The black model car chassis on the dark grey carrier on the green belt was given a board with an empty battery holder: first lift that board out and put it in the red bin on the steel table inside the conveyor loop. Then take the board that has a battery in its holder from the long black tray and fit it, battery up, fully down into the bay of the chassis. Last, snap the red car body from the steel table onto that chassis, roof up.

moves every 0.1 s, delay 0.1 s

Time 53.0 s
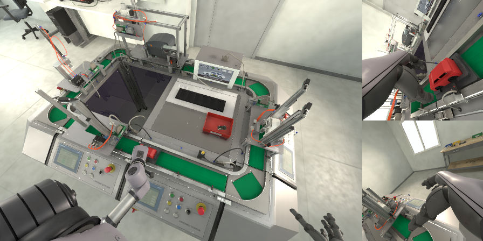C560 R616644232515552584599497484096t515488623i526605624m505606625r484606622l460602603e546634124 L436692301460586531476522406046t515496624i524412625m505456573r489460565l473462558e409635194 E536560

L490487472507500500500r500500501
L492490478506500500500
L495494486504500500500
L497497492
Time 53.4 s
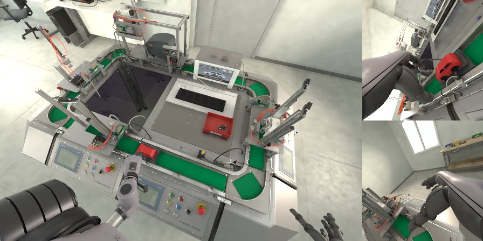C560 R616644232515552584599497484096t515488623i526605624m505606625r484606622l460602603e546634124 L432687290459582539476532408046t515495624i524412625m505456574r489460566l473463559e405626185 E536560

hold
L500500499
hold
hold
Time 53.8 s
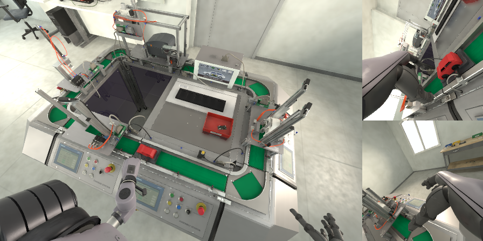C560 R616644232515552584599497484096t515488623i526605624m505606625r484606622l460602603e546634124 L432686289459582540476532409046t515495624i524412625m505456574r489460566l473463559e404625184 E536560

hold
hold
hold
hold
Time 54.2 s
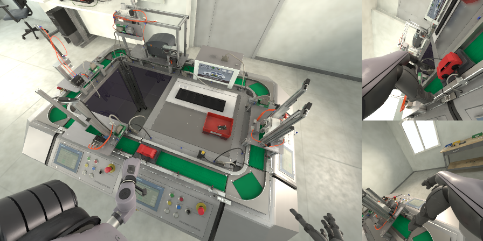C560 R616644232515552584599497484096t515488623i526605624m505606625r484606622l460602603e546634124 L432686289459582540476532409046t515495624i524412625m505456574r489460566l473463559e404625184 E536560

hold
hold
hold
hold
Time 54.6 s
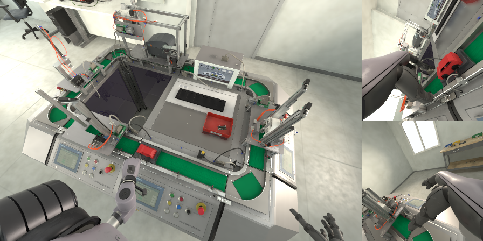C560 R616644232515552584599497484096t515488623i526605624m505606625r484606622l460602603e546634124 L432686289459582540476532409046t515495624i524412625m505456574r489460566l473463559e404625184 E536560

done
